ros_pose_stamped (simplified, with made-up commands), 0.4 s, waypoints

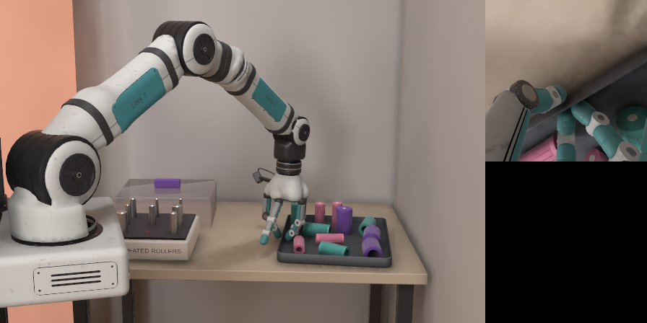R 578 401 22, -5 2 -100, 92 -40 -5, 11, tips 0 -14 147, 113 -36 129, 8 11 147, -8 11 147, -113 -36 129. Base. Camera 84 -1135 554, 24 95 -22, 97 -25 0
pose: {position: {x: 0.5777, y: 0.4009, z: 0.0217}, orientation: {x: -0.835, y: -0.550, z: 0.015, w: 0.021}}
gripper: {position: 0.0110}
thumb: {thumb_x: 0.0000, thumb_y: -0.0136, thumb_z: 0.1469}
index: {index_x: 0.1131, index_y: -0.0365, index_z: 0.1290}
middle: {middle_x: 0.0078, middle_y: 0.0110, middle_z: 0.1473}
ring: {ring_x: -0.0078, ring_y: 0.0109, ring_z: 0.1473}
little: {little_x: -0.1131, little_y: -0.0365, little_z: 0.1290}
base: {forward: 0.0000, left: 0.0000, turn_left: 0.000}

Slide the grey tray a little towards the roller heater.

pose: {position: {x: 0.5777, y: 0.4009, z: 0.0218}, orientation: {x: -0.835, y: -0.550, z: 0.015, w: 0.021}}
gripper: {position: 0.0005}
thumb: {thumb_x: 0.0000, thumb_y: -0.0099, thumb_z: 0.1460}
index: {index_x: 0.1131, index_y: -0.0364, index_z: 0.1292}
middle: {middle_x: 0.0019, middle_y: 0.0024, middle_z: 0.1486}
ring: {ring_x: -0.0019, ring_y: 0.0024, ring_z: 0.1486}
little: {little_x: -0.1131, little_y: -0.0364, little_z: 0.1292}
base: {forward: -0.0002, left: 0.0000, turn_left: 0.000}
